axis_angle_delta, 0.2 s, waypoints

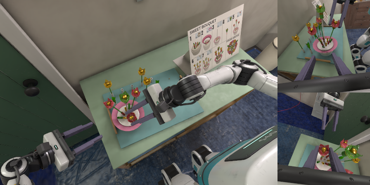R 403 244 217, 22 67 -71, 95 1 31, 37. L 438 405 166, 21 -80 -56, -97 -25 0, 60. Camera 224 293 765, 43 -20 -88, -46 -89 -2

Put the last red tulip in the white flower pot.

right position: 0.0 0.0 0.0; rotation: -0.69 -0.69 -0.24 0.1; gripper: 4.7
left position: 0.0 0.0 0.0
